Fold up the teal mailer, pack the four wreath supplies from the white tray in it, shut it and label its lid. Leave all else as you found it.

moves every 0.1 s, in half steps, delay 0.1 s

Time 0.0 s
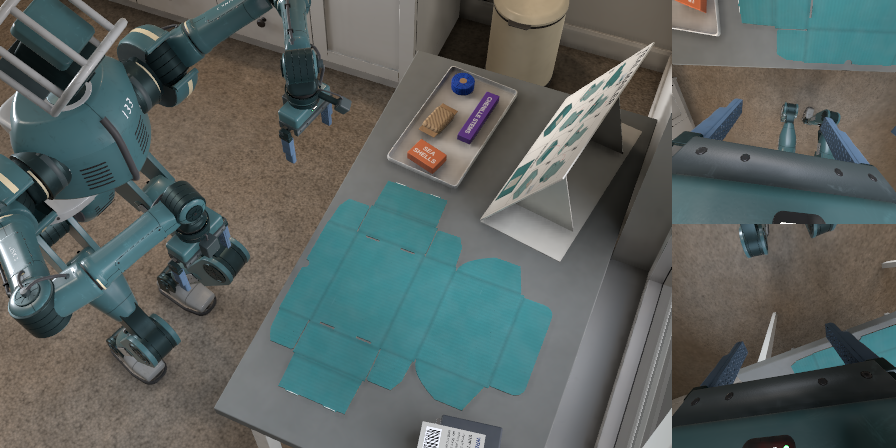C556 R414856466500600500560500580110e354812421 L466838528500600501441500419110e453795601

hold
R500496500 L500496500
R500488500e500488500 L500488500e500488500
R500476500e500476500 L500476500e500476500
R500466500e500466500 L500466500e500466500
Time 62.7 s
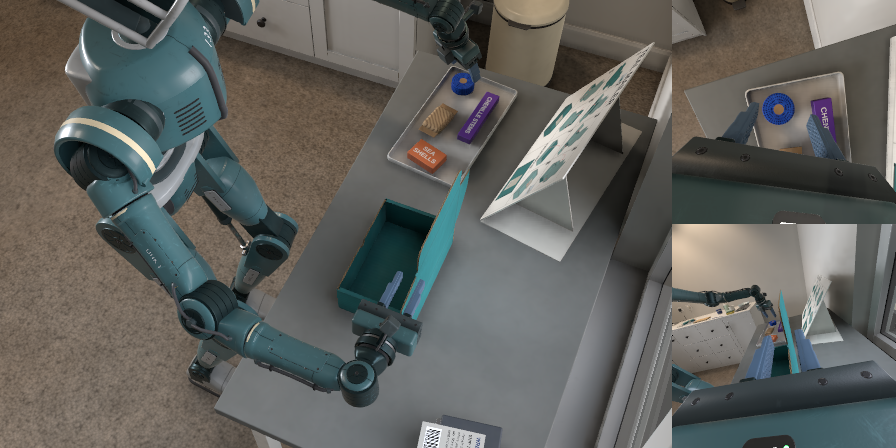C556 R514821436543503590590502457031e424822423 L554874607526595518557500418068e473812630

L497554506
L500548503500500500497
L500538500
L500526500500500500497
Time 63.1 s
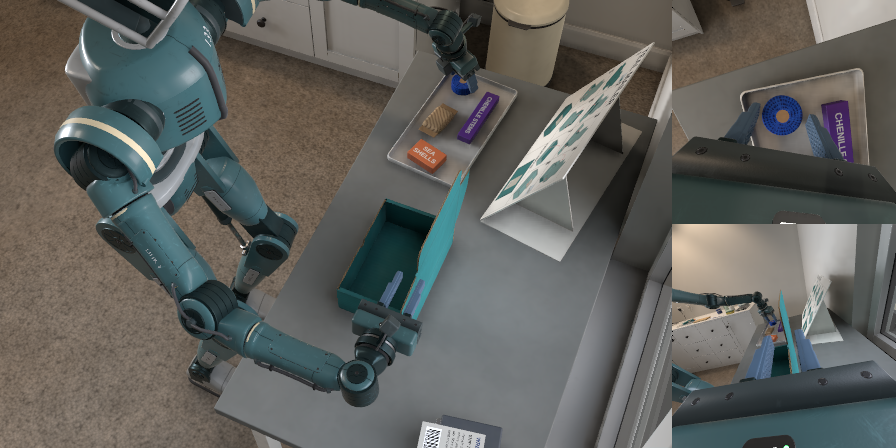C556 R514821436543503590590502457031e424822423 L554883608525595518557500418065e473816628

L500512500
L500504500500500500497
hold
L500500500500500500497
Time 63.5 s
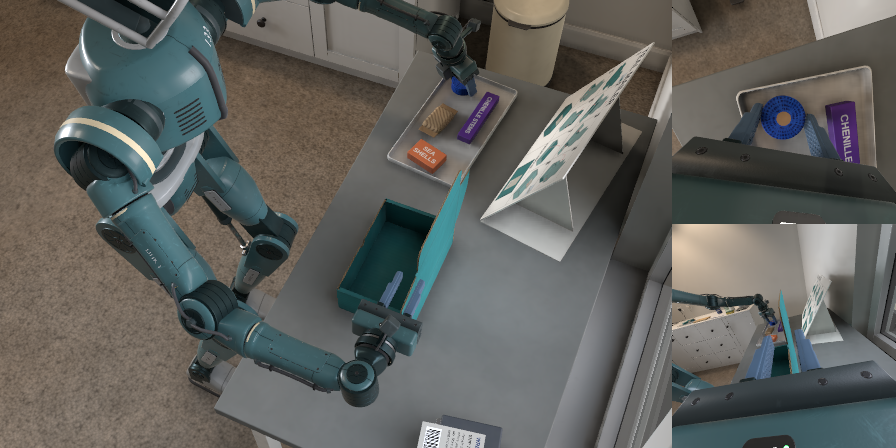C556 R514821436543503590590502457031e424822423 L554885608526595518557500418056e473817627

hold
L500498500500500500497
hold
L500494500
L500466500500500500497
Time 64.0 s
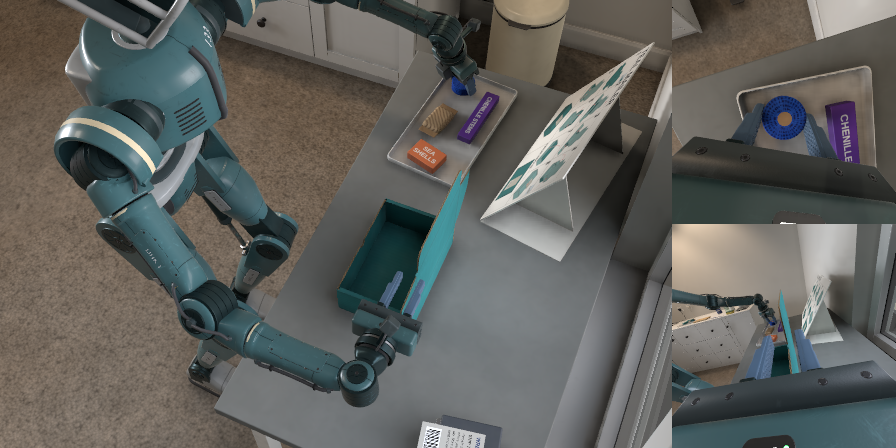C556 R514821436543503590590502457031e424822423 L554885608525595518557500418055e473817627

L498436496
L491426472500506500500
L480434442500514500500
L470456410501522501500
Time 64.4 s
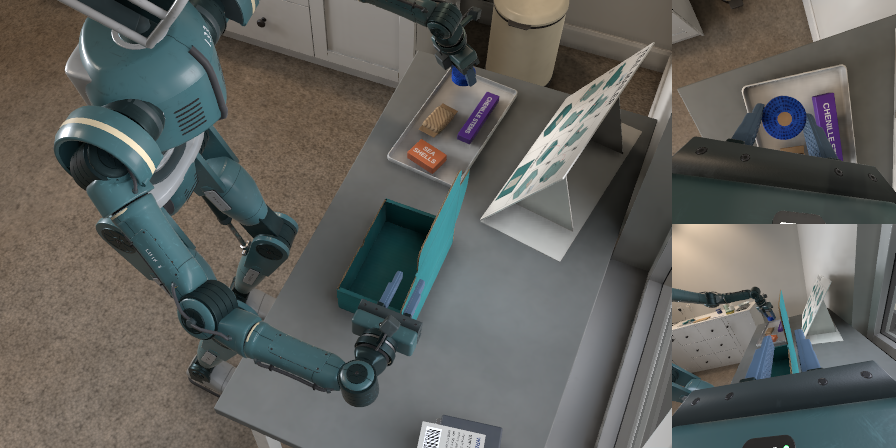C556 R514821436543503590590502457031e424822423 L552870601527595516553500415054e473813630

L462474389501526501500
L461484379499528501500e516512471
L459486378499528501500e520514464
L459486378500528500500e523518456
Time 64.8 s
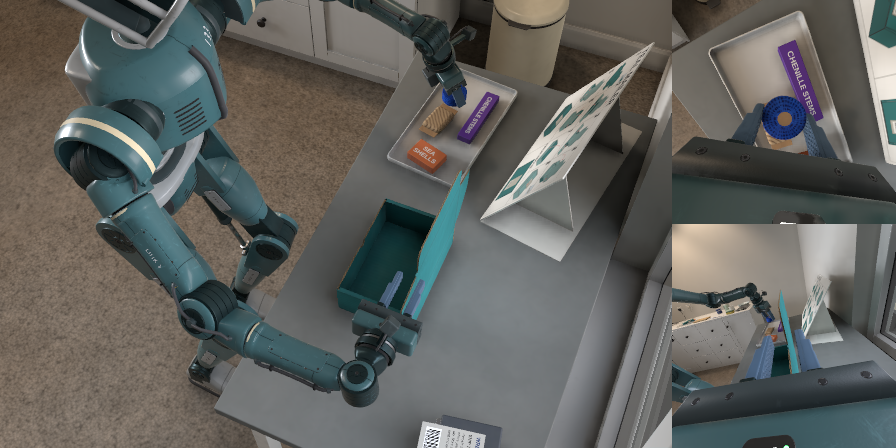C556 R514821436543503590590502457031e424822423 L543865573529595510532500405054e476815624

L459484378500528500500e524520449
L461484379500528500500e526518441
L461484379500528500500e527518434
L461484379500528500500e527514429
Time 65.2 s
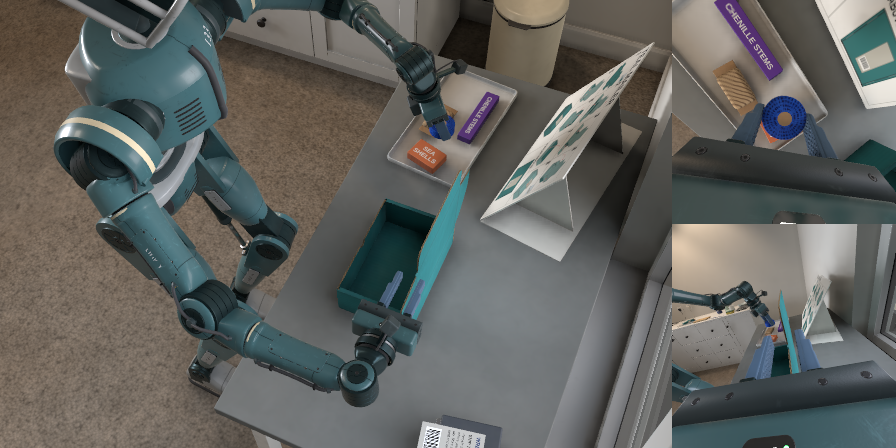C556 R514821436543503590590502457031e424822423 L535862549531595505514500401054e482819612

L458486379500528500500
L454490381500528500500
L448496384499528501500
L445500384499528501500
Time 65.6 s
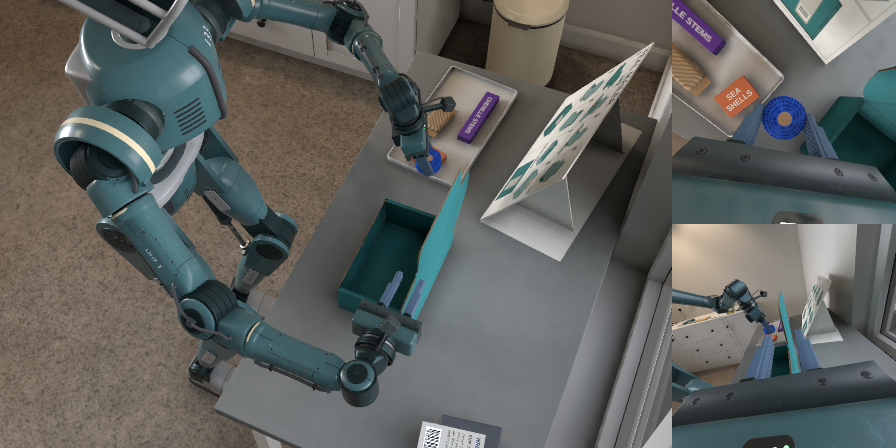C556 R514821436543503590590502457031e424822423 L525860523530595498492500400054e486822594

L448500384500528500500
L469502387500526500500e508494414
L494504391499524499500
L505506394499522499500
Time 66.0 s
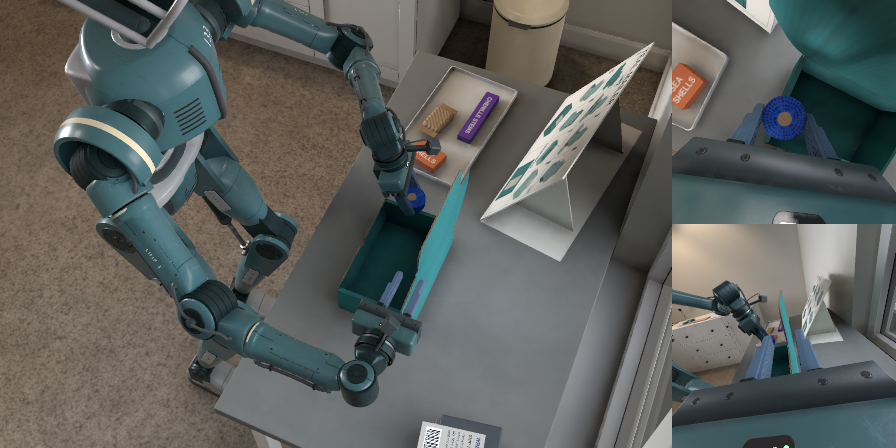C556 R514821436543503590590502457031e424822423 L518861498530595492473500404054e487822575

L505504394500520500500
L503504392500520500500
L505504399497520500500
L504502438497512500500
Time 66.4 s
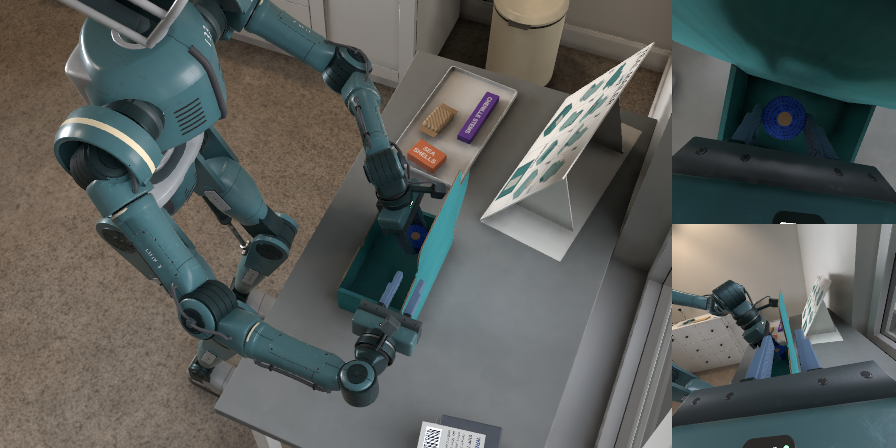C556 R514821436543503590590502457031e424822423 L519862474527595487457500410054e485817555

L502500480499504499500
hold
hold
hold
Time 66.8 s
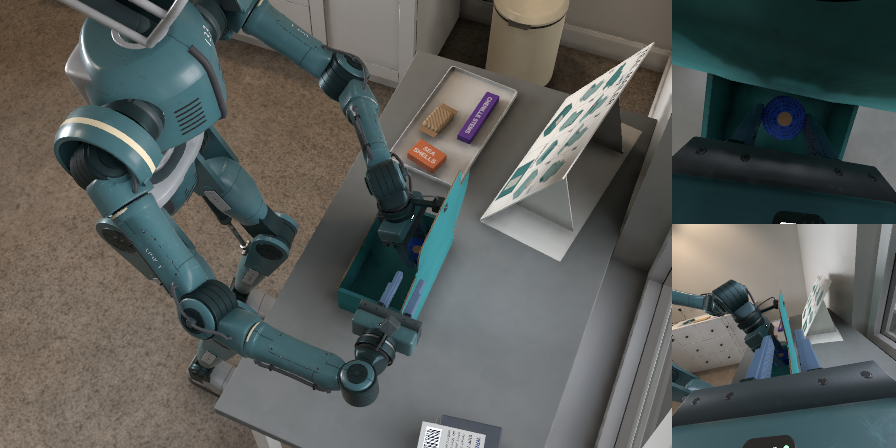C556 R514821436543503590590502457031e424822423 L519862473528595487457500410054e484816552

hold
hold
L503500500
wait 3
L499538499
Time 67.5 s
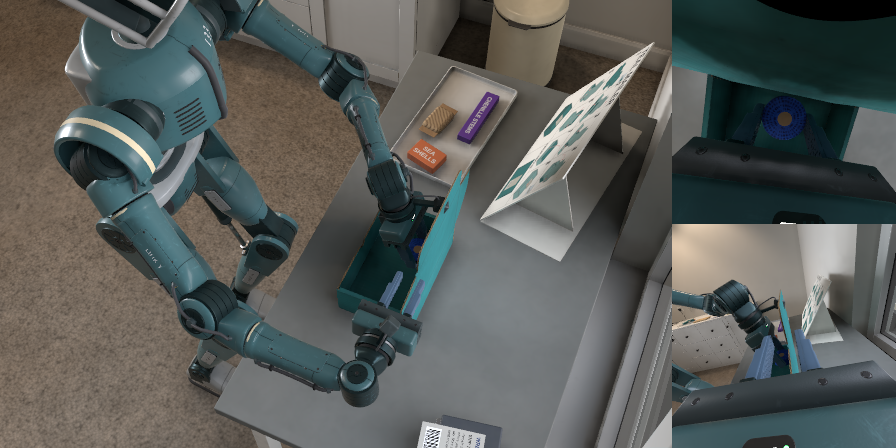C556 R514821436543503590590502457031e424822423 L519862473528595487457500410054e484816552

L498576496
L496592496e480526492
L498584496e481520490
L497566497e484516490
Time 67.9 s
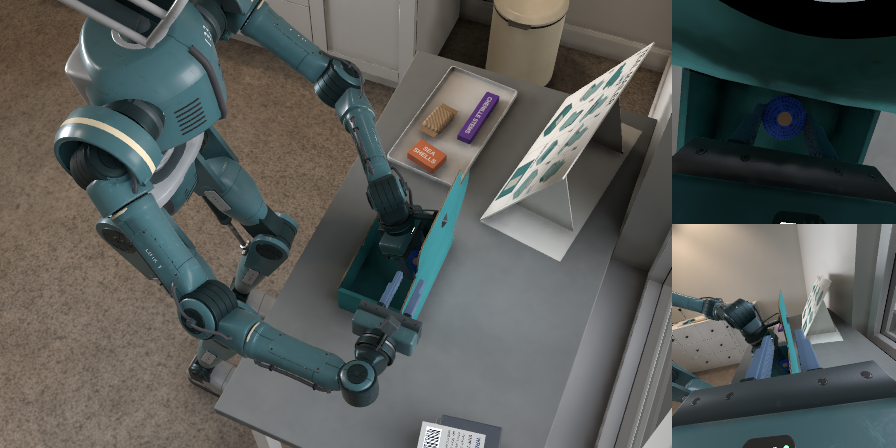C556 R514821436543503590590502457031e424822423 L519877472528595487457500410054e480821551

L499542499500500500515
L500520500
hold
L500500500
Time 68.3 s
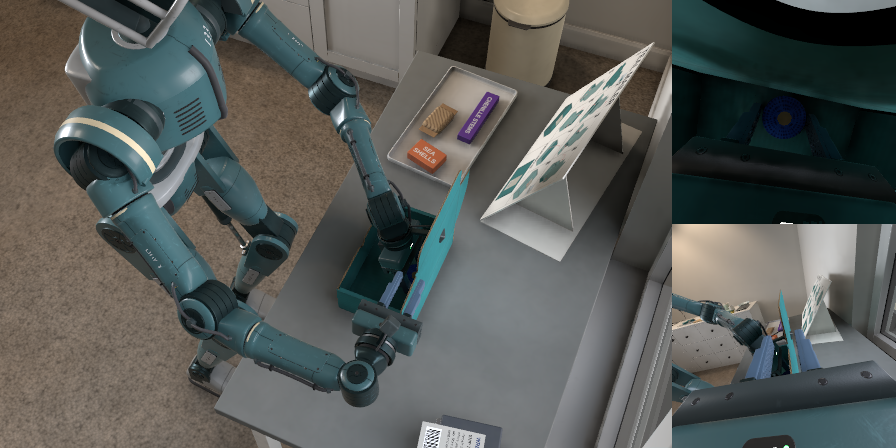C556 R514821436543503590590502457031e424822423 L519885472528595487457500410069e479823550

hold
hold
L500446500
L499398504
L499394527501510501500
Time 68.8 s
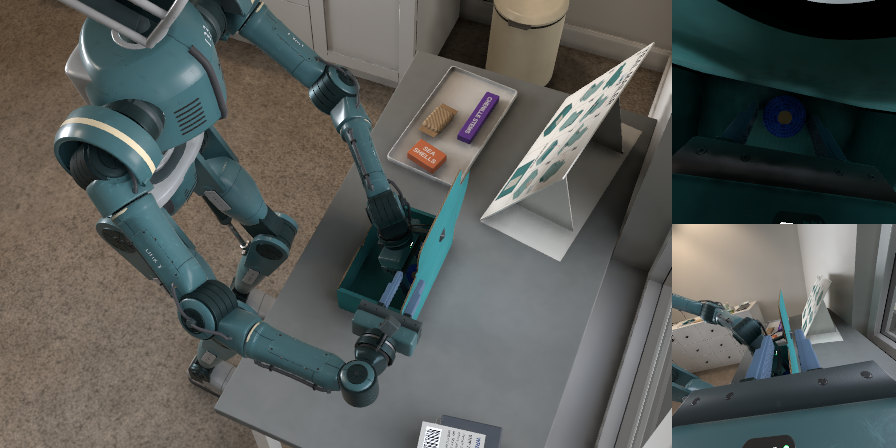C556 R514821436543503590590502457031e424822423 L519877472528595487457500410069e482820552

L497420555504524501500
L498450589507538501500
L497474613507548501500e529498622
L494486625509554503500e521494634
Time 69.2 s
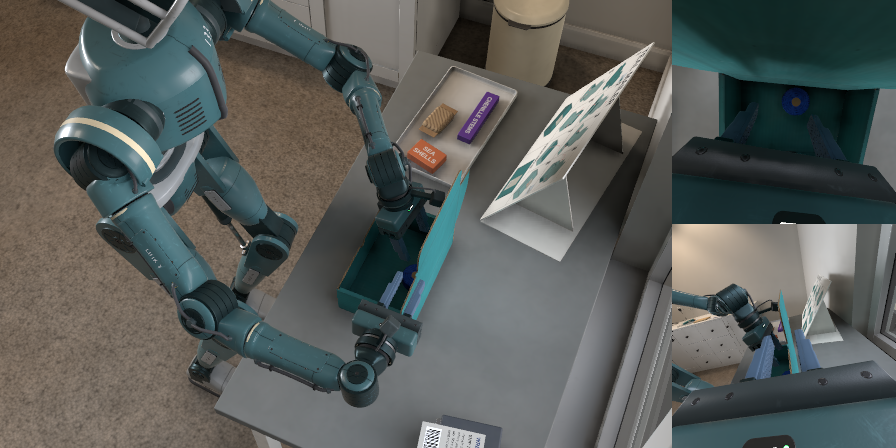C556 R514821436543503590590502457031e424822423 L518862489524596483435503424069e489819571

L497490627509556503497e511488630
L515494623510558501500e502480619
L534498618510560501497
L546500616511562503500
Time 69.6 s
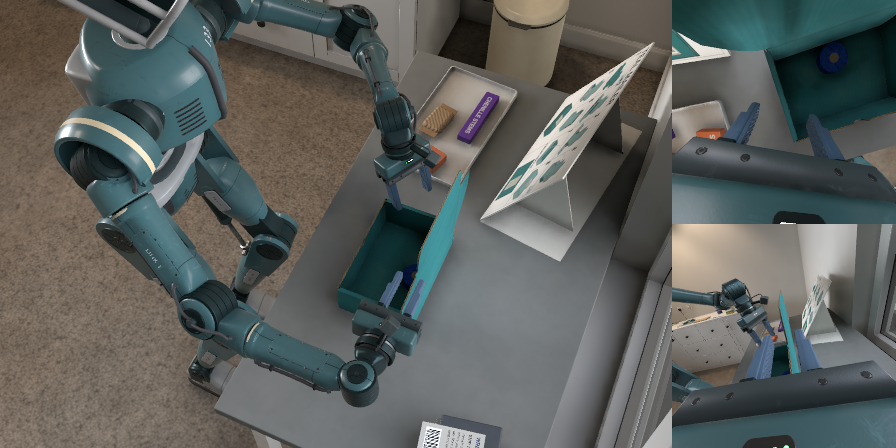C556 R514821436543503590590502457031e424822423 L521860516515597481409506458063e490815597

L549502616511562503500
L539508618509560503500
L529516620509560503500
L524520623510560501500
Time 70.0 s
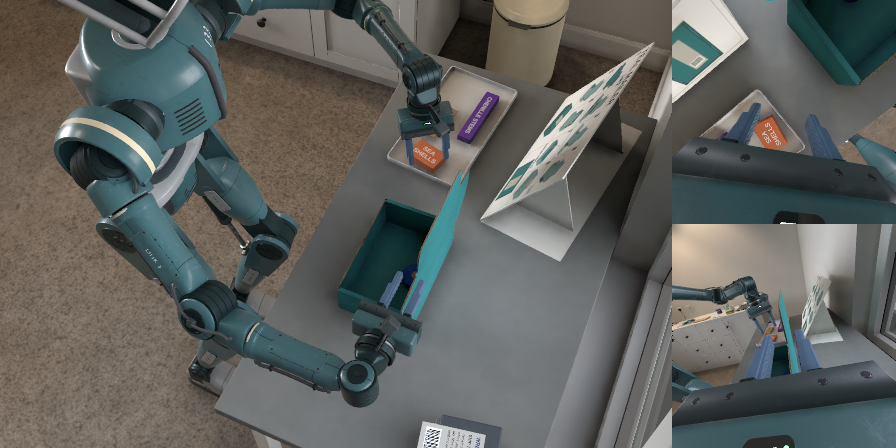C556 R514821436543503590590502457031e424822423 L530862542504599483400505503063e486809613

L521520623508560500500
L522522624508560500500
L522524621508560500500
L519532607508552500500
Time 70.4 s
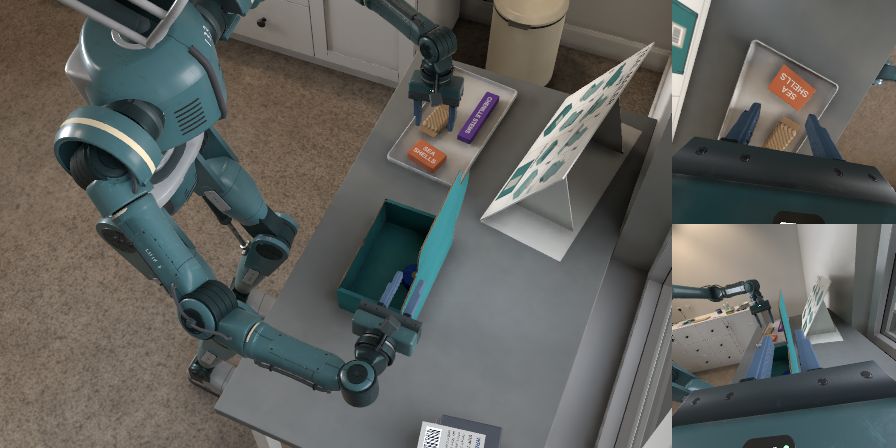C556 R514821436543503590590502457031e424822423 L535866568497599489411502546063e481805625

L514536586507542501500
L508524549504526501500
hold
hold
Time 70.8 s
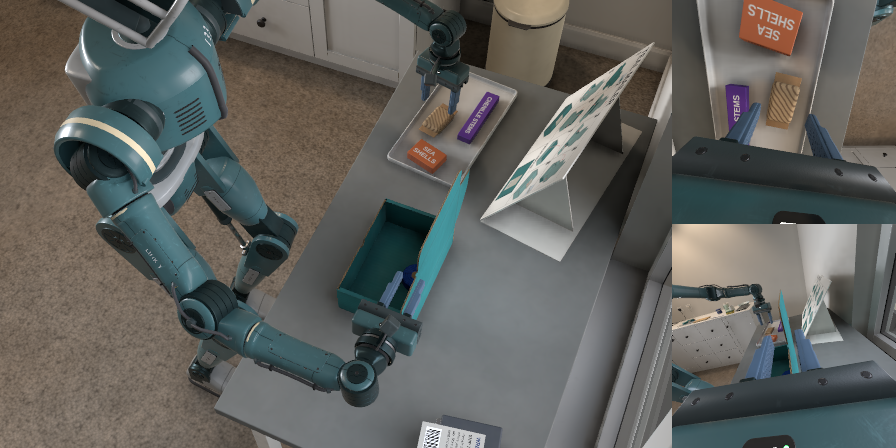C556 R514821436543503590590502457031e424822423 L537871580494600493423500563063e479805627

hold
hold
hold
L500524497501498499500
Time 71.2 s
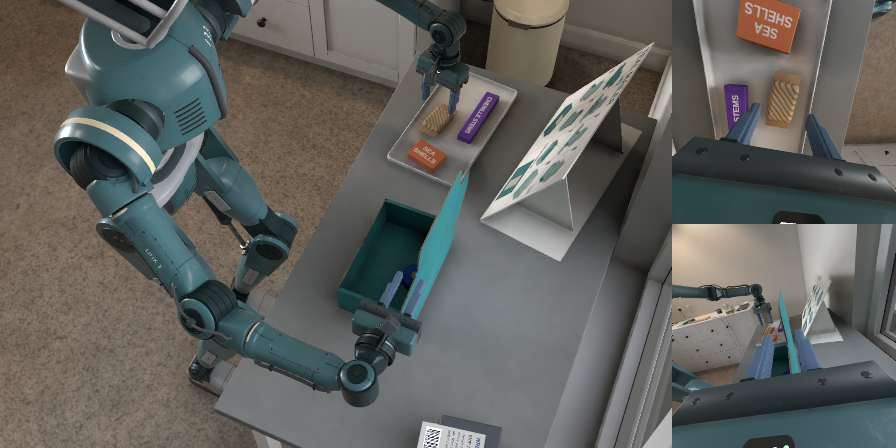C556 R514821436543503590590502457031e424822423 L536871580494600493423500563063e479805627

L501548496e504510490
L501554496
L501542499500498500497
L499534499
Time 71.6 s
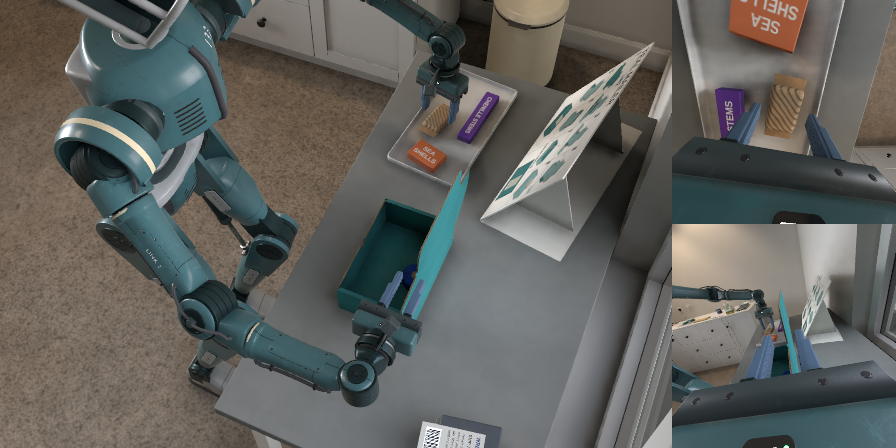C556 R514821436543503590590502457031e424822423 L536882580494600494422500562060e480808625

L500526500500500500497
hold
L500504500501500499497
hold
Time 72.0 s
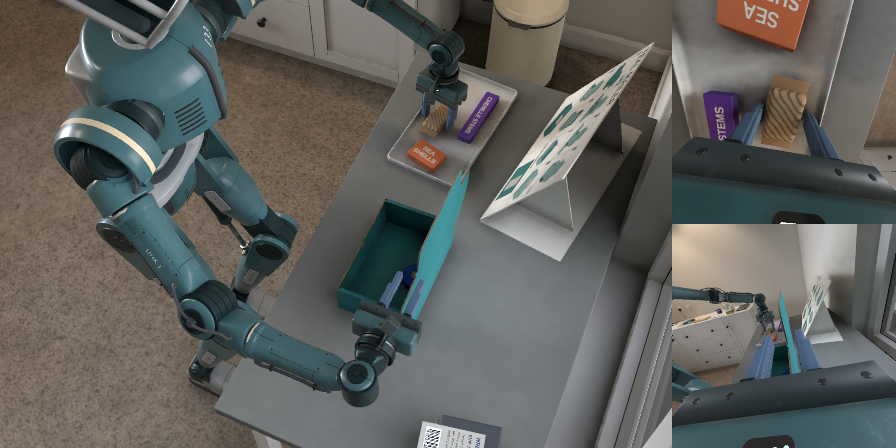C556 R514821436543503590590502457031e424822423 L536885579495600494422500562055e480809624

L500500500499500499497
hold
L501500501500500500497
hold
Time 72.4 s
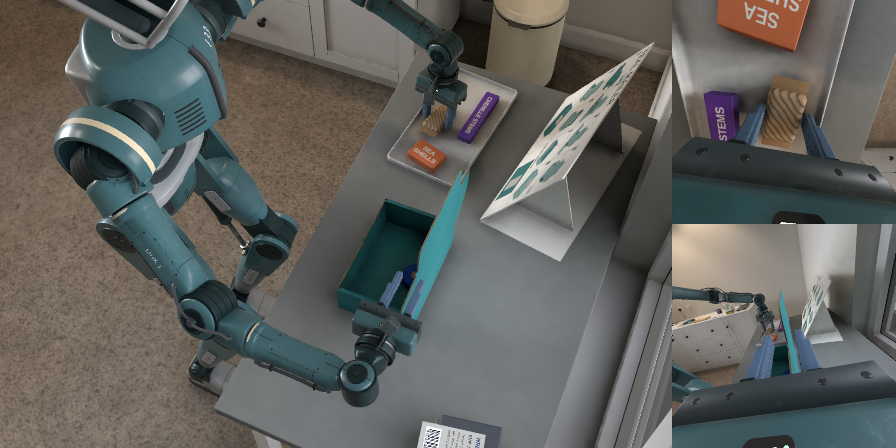C556 R514821436543503590590502457031e424822423 L537885580495600494422500562049e480809624

L500500500500500500497
hold
L500494500500500500497
L500462500
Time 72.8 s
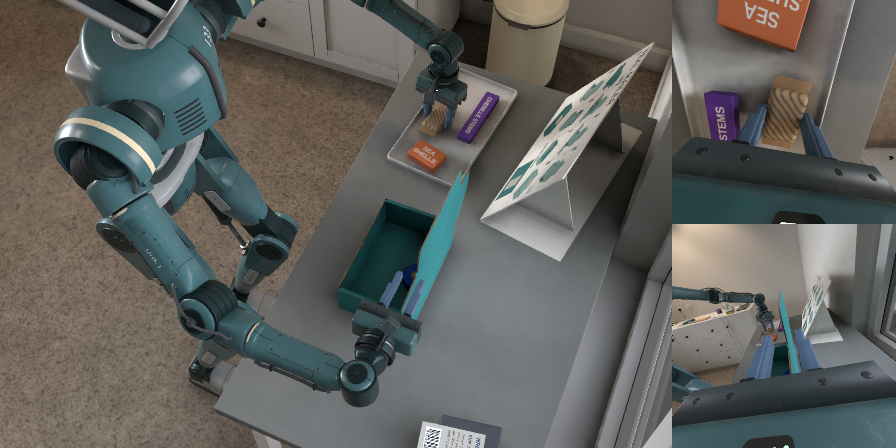C556 R514821436543503590590502457031e424822423 L536884580495600494422500562047e480809624

L497428494500498500500
L491422466500480500500
L483432431499460501500
L475450399500444503500
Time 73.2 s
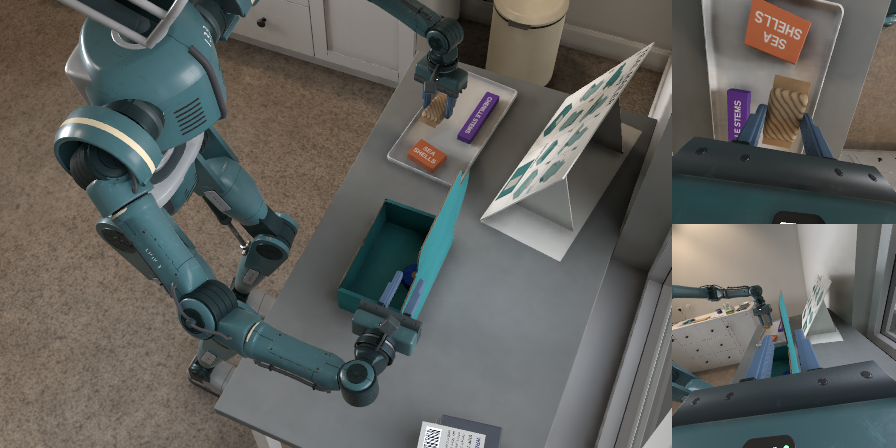C556 R514821436543503590590502457031e424822423 L534868569497600492411500545047e481805625

L474464380500432503500
L471472372499426501500
L471474372500424500500
L469478373500424500500e531514419
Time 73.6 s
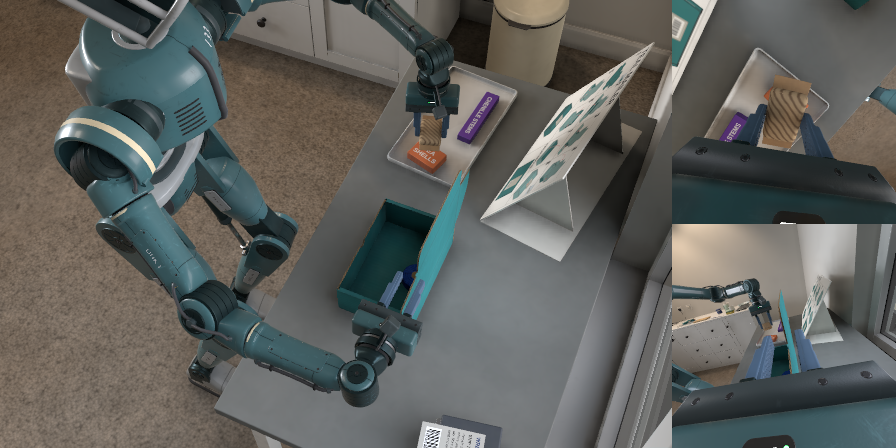C556 R514821436543503590590502457031e424822423 L528862541501600492400501492047e487809612

L466482373499424501500
L463490373499424501500
L462498375499424501500
L465502378497426500500
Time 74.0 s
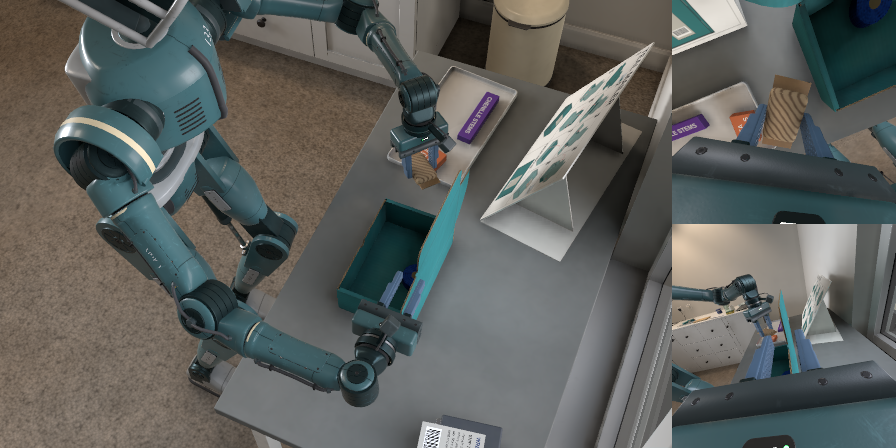C556 R514821436543503590590502457031e424822424 L521860517505600494416500446047e492813591

L472506382497428500500
L482508386500434500500
L489508396500442500500
L494506436499464499500
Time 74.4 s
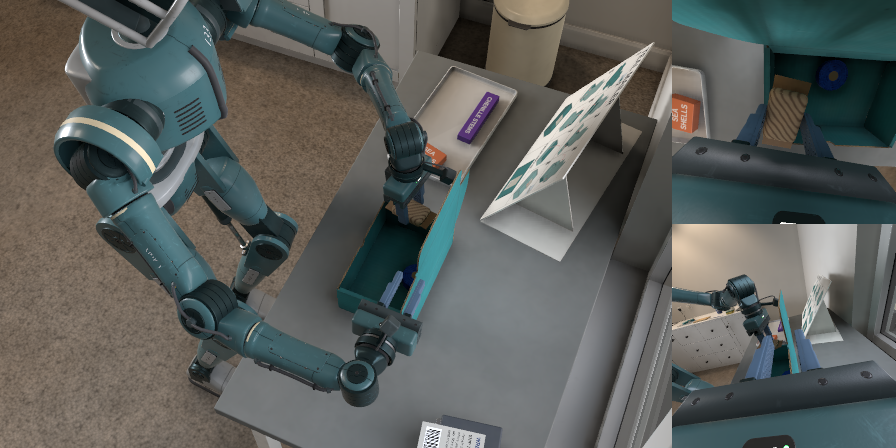C556 R514821436543503590590502457031e424822423 L516862491508600497455501411047e489815565

L498502479
hold
L501500501
L501506501
